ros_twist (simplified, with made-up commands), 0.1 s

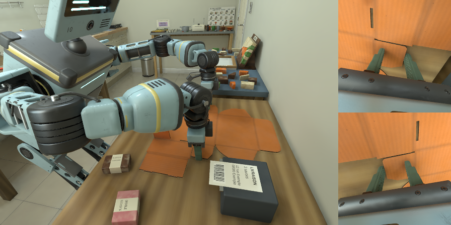R 637 -171 17, 9 12 -99, -3 99 12, 46. L 655 151 16, 8 -12 -99, 13 99 -11, 46. Base. Camera 660 -635 438, -21 83 -51, 97 22 -5

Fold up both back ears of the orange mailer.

right_twist: {linear: {x: -0.006, y: 0.007, z: 0.027}, angular: {x: 0.19, y: -0.64, z: -0.27}}
right_gripper: {position: 0.045}
left_twist: {linear: {x: -0.005, y: -0.004, z: 0.025}, angular: {x: -0.22, y: -0.65, z: 0.29}}
left_gripper: {position: 0.045}
cmd_vel: {linear: {x: 0.000, y: 0.000}, angular: {z: 0.00}}
